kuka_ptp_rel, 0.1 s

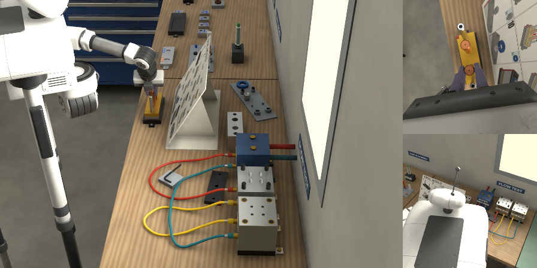R joints -102 101 89 141 106 90 -110, 534 244 114, 15 40 -91, 94 -35 0, 22. Torso joints 662. Base. Camera 157 -1522 1230, 25 77 -59, 95 -32 -1

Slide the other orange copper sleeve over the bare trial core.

GRIP(0.3)
